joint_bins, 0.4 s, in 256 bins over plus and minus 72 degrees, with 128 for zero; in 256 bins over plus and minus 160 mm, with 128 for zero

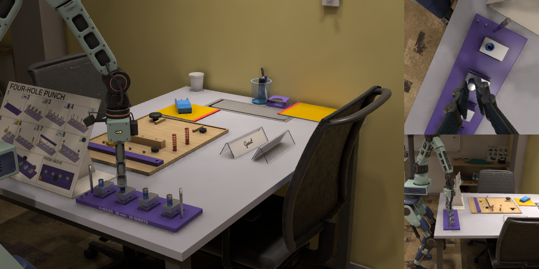R joints 50 28 9 125 -11 28 11, 314 -261 88, -2 0 -100, 69 73 -1, 14. Torso joints 338. Base. Camera -712 -1403 762, 72 60 -34, 63 -78 -2

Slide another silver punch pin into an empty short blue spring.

128 128 128 128 128 128 128 52 128 128 128 128
